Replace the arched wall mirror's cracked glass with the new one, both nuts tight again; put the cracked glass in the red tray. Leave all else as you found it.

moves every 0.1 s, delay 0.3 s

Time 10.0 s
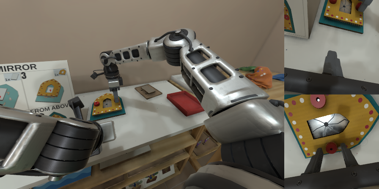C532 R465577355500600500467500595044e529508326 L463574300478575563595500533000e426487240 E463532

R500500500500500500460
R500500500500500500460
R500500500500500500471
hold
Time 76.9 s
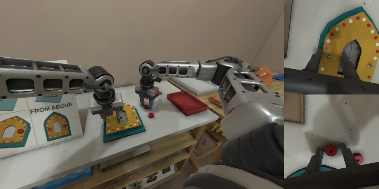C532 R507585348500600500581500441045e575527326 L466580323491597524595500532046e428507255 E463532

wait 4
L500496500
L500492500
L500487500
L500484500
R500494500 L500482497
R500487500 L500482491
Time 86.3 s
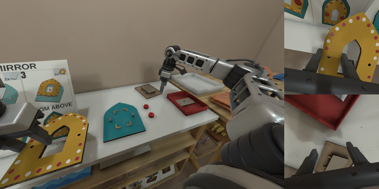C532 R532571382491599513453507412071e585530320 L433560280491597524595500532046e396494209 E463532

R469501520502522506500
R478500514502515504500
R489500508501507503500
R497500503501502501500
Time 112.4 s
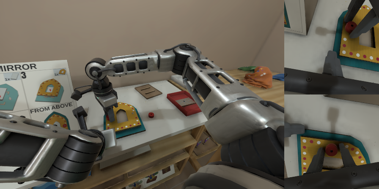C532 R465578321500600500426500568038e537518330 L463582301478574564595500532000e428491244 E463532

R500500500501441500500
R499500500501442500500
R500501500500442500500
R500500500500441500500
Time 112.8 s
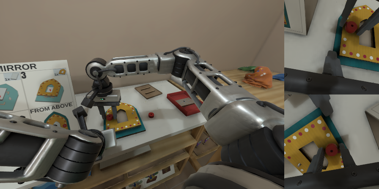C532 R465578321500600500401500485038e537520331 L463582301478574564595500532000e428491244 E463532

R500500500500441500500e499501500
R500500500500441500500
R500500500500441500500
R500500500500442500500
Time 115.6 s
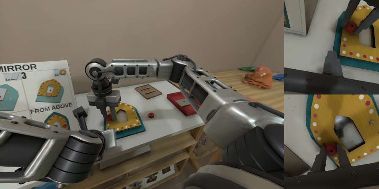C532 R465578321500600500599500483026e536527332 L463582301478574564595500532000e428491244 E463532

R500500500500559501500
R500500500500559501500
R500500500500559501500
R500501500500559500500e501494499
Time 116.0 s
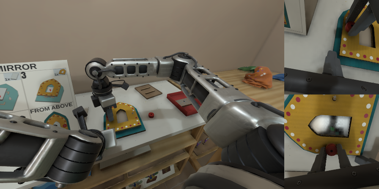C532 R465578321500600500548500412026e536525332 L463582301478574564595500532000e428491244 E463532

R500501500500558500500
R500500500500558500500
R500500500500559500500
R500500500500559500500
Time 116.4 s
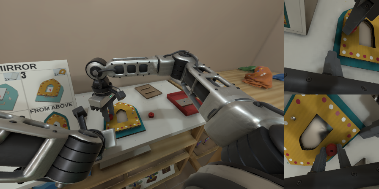C532 R465577321499600500462500408026e537523331 L463582301478574564595500532000e428491244 E463532

R500500500500559500500e500494499
R500500500500559500500
R500500500500559500500
R500500500500558500500e499492498
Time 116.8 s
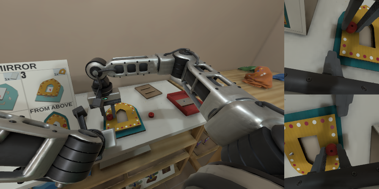C532 R465577321500600500404500472026e537521331 L463582301478574564595500532000e428490244 E463532

R500500500500556500500
R500500500500547500500
R500500500500534500512
R499500500500518500500
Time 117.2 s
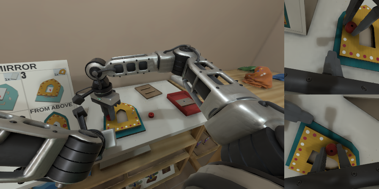C532 R465578321500600501417500556026e537519330 L463582301478574564595500532000e428491244 E463532

R500500500500502500500
R500500501500476500500
R500501501500453500500
R500501500500443500500
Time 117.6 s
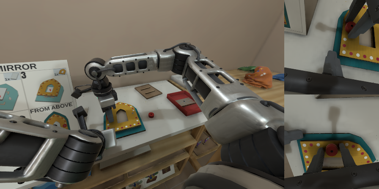C532 R465578321500600501447500585038e536517330 L463582301478574564595500532000e428491244 E463532

R500500500500441500500
R500500501500441500500e501503501
R500501500500442500500
R500500500500442500500
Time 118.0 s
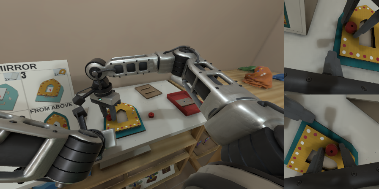C532 R465578321500600500405500532038e537519331 L463582301478574564595500532000e428491244 E463532

R500500500500441500500
R500500500500441500500
R500500500500441500500
R500500500500441500500e500501500
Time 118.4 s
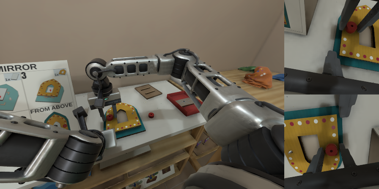C532 R465578321500600500416500446038e537522331 L463582301478574564595500532000e428491244 E463532

R500501500500442500500
R500500500500442500500
R500500500500441500500
R500500501500441500500
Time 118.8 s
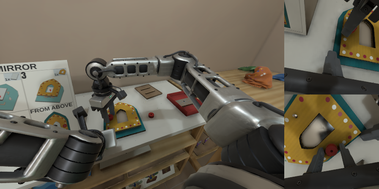C532 R465578321500600500490500401038e537523331 L463582301478574564595500532000e428491244 E463532

R500500501500441500500
R500501500500442500500e500501500
R499501500500442500500
R500500500500441500500
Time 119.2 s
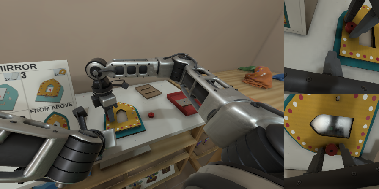C532 R465578321500600500571500430038e537525332 L463582301478574564595500532000e428491244 E463532

R500500500500441500500
R500500500500441500500
R500500500500443500500
R500500500500454500500e500499500
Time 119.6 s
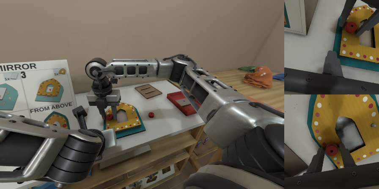C532 R465577321500600500599500511038e536526332 L463582301478574564595500532000e428490244 E463532

R500500500500467500462
R500500500500482500500
hold
hold
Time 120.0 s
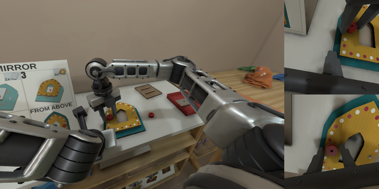C532 R465578321500600500564500577038e536528332 L463582301478574564595500532000e428491244 E463532

R500501500500500500500
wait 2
R500501500500525500500
R500501500500550500500
R500501500500558500500
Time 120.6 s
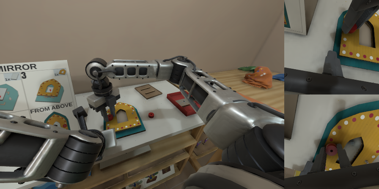C532 R465578321500600500556500583027e536528332 L463582301478574564595500532000e428491244 E463532

R500501500500558500500
R500501500500558500500e499494499
R500501500500559500500
R500501500500559500500
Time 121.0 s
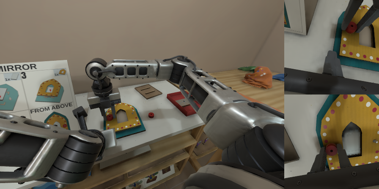C532 R465578321500600500596500527027e536528332 L463582301478574564595500532000e428491244 E463532

R500501500500559500500
R500501500499559500500
R500501500499559500500
R500501500500559500500e500493499
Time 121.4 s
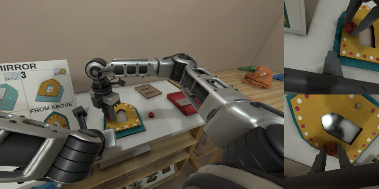C532 R465577321500600500581500442027e537525332 L463582301478574564595500532000e428490244 E463532

R500501500500558500500
R500501500500558500500
R500501500500559501500
R500501500500559501500
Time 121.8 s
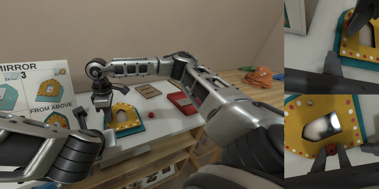C532 R465578321500600500506500400027e537524332 L463582301478574564595500532000e428491244 E463532

R500501500500559500500
R500501500499559500500e500494499
R500501500499558500500
R500501500500558501500
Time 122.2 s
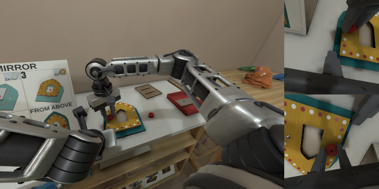C532 R465578321500600501426500433027e537522331 L463582301478574564595500532000e428491244 E463532

R500501500500559501500
R500501500500559501500
R500501500500557501500e500492498
R500501500500545501500
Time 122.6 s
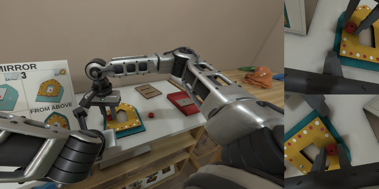C532 R465578321500600501401500515027e537520331 L463582301478574564595500532000e428491244 E463532

R500501500500531501511
R500501500500517501500
R499500501500502501500
R499500501500476500500
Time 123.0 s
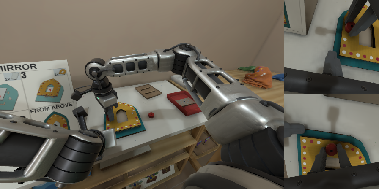C532 R465578321501600500438500579032e536517330 L463582301478574564595500532000e428491244 E463532

R500500501500453500500
R500500500500443500500
R500500500500441500500
R500500500500441500500
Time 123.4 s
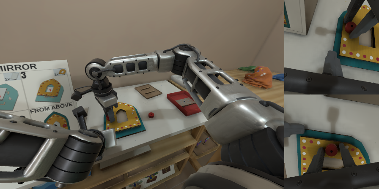C532 R465578321500600500427500568038e536518330 L463582301478574564595500532000e428491244 E463532

R500500500500441500500
R500500500500441500500e500501500
R500501500500441500500
R500500500500442500500
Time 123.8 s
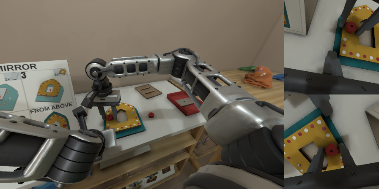C532 R465578321500600500401500485038e537521331 L463582301478574564595500532000e428491244 E463532

R500500500500442500500
R499500500500441501500
R500500501500441500500
R500500500500441500500e499501500
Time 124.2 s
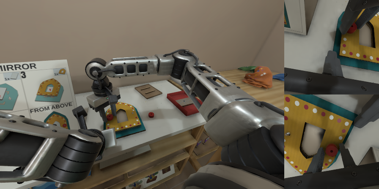C532 R465578321500600500449500414038e537522331 L463581301478574564595500532000e428490244 E463532

R500501500500441500500
R500500500500442500500
R500500500500442500500
R500500500500441500500
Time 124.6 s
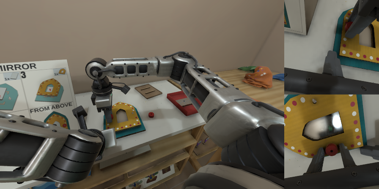C532 R465578321500600500536500407038e537524332 L463581301478574564595500532000e428490244 E463532

R500501500500441500500
R500500500500441500500e499500500
R500500500500442500500
R500500500500442500500
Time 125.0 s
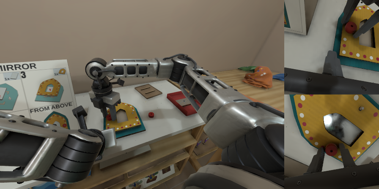C532 R465578321500600500595500469038e536526332 L463581301478574564595500532000e428490244 E463532

R500501501500441500500
R500501501500441500500
R500500500500444500500
R500500500500458500500
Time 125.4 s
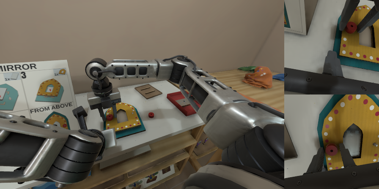C532 R465578321500600500584500555038e536527332 L463582301478574564595500532000e428491244 E463532

R500500500500475500462
R500500500500489500500
hold
R500500500500499500500
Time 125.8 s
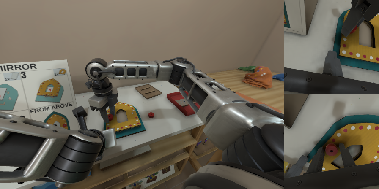C532 R465578321500600500527500596035e536529332 L463582301478574564595500532000e428491244 E463532

R500500500500504500500e501497500
R500500500500525500500e501496500
R500500500500546500500
R500500500500555500500
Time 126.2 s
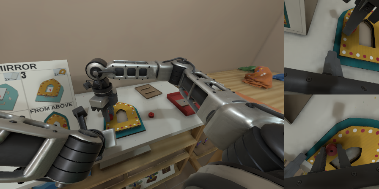C532 R465578321500600500521500598026e536529332 L463582301478574564595500532000e428491244 E463532

R500500500500558500500
R500500500500558500500e499494499
R500500500500558500500
R500500500500558500500
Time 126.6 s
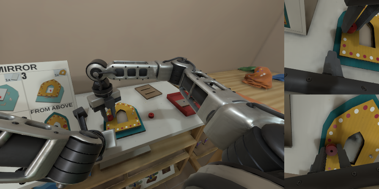C532 R465579321500600500578500562026e536529332 L463582301478574564595500532000e428491245 E463532

R500500500500558500500
R500501500500558500500
R500501500499557500500e499494499
R500501500499557500500
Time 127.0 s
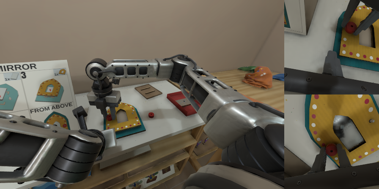C532 R465578321500600500598500479026e537527332 L463582301479574564595500532000e428491244 E463532

R500501500500558500500
R500501500500558500500
R500501500500558500500
R500501500500558500500
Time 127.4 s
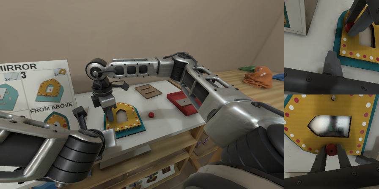C532 R465578321500600500547500411026e537525332 L463582301478574564595500532000e428491244 E463532

R500501500500558501500
R500501500500558501500e501494499
R500501500500558500500
R500501500499557500500
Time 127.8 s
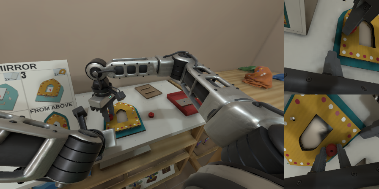C532 R465578321500600500461500408026e537524331 L463582301478574564595500532000e428490244 E463532

R500501500499557501500
R500501500500558501500
R500501500500558501500e501494499
R500501500500558501500
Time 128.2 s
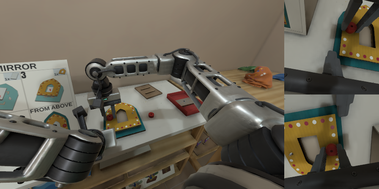C532 R465578321500600501404500471026e537521331 L463582301478574564595500532000e428490244 E463532

R500501500500556501500
R499501500500541501500
R499501500500524501500
R499501500500512501500
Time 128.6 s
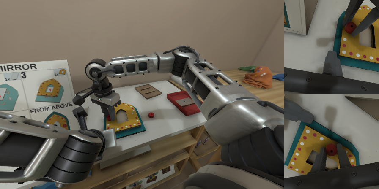C532 R465578321500600501416500554026e536519331 L463582301479574564595500532000e428491244 E463532

hold
hold
R499501500500502501516
hold
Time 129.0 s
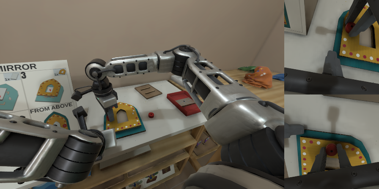C532 R465578321501600501436500577026e536519330 L463582301478574564595500532000e428491244 E463532

hold
hold
R499498501
R499493501
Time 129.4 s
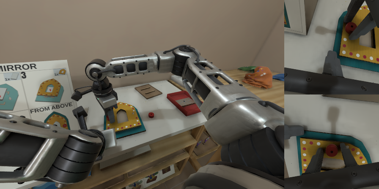C532 R465578321500600501437500578042e536519330 L463582301479574564595500532000e428491244 E463532

R500487500500499500500
R504484501500493500500
R509484503500485500500
R519490504500471500500
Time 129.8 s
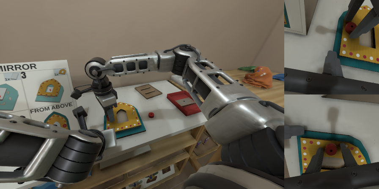C532 R465576321500600501438499578042e537518330 L463582301479574564595500532000e428491244 E463532

R527497506500457499500e527501501
R531500507500451499500
R531500507500450500500
R531500507500450500500
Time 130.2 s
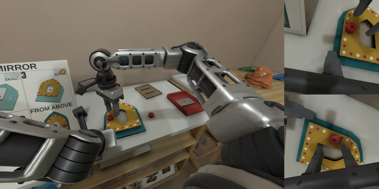C532 R471571323499600501415499553042e542517330 L463582301479574564595500532000e428491244 E463532

R531501507500450499500
R531500507500450499500
R531500507500450500500
R531500507500450500500e529507492
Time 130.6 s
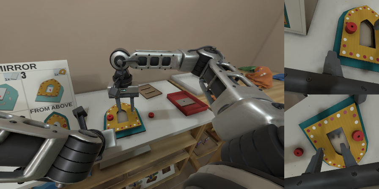C532 R485571326499600501402499480042e555520330 L463582301479574564595500532000e428491244 E463532

R531501507500450499500e529504490
R530500507500450499500
R529500507500452500500
R525500506500460500500
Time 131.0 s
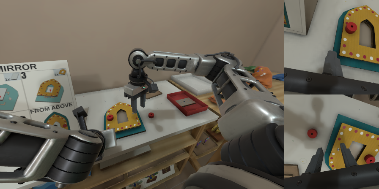C532 R499571329499600500443500418042e569524328 L463582301479574564595500532000e428491244 E463532

R519501504500470499500
R509501502500483500500
hold
R500500501
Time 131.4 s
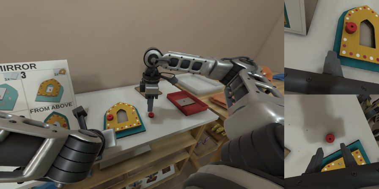C532 R511571331499600500504500400042e581527323 L463582301478574564595500532000e428490244 E463532

hold
R500501500
R500506500500500499500
R500513500
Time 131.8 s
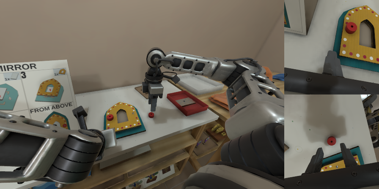C532 R512571332499600500514500401042e583528322 L463582301479574564595500532000e428490244 E463532

R500517500
R500518500
R500517501
R500516501
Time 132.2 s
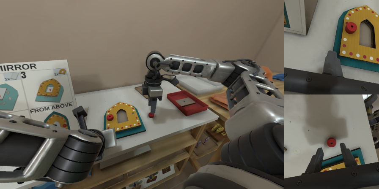C532 R512574332500600500514500401042e583528322 L463582301479574564595500532000e428490244 E463532

R500514500
R500512499
R500507500
hold
